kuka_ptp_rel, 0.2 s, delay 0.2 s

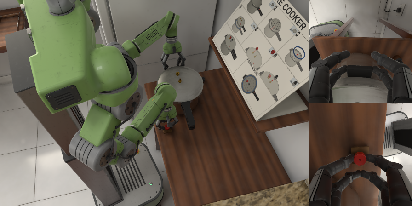R joints -32 -54 68 80 142 115 7, 291 -68 827, 0 0 -100, -97 23 0, 18, tips 18 -17 146, 18 17 146, -18 6 141, -18 -5 141. L joints 9 -17 63 59 138 143 -72, 465 195 902, -6 -25 -97, 98 -21 0, 43, tips 18 30 147, 18 -30 147, -18 -36 147, -18 34 147. Torso joints 762. Base. Camera 25 -636 1911, 20 54 -82, 91 -42 -5

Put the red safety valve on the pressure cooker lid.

R: PTP_REL {A1 -0.03, A2 -1.87, A3 2.64, A4 1.36, A5 -1.72, A6 3.17, A7 -2.20}
R: GRIP(3.0)
R: SET_thumb({thumb_x 0.0, thumb_y -8.9, thumb_z 5.6})
R: SET_index({index_x 0.0, index_y 12.0, index_z 8.5})
R: SET_middle({middle_x 0.0, middle_y 11.1, middle_z 7.6})
R: SET_ring({ring_x 0.0, ring_y -10.5, ring_z 8.2})
L: PTP_REL {A1 0.00, A2 -0.05, A3 0.02, A4 0.04, A5 0.00, A6 0.00, A7 -0.01}
L: GRIP(43.8)
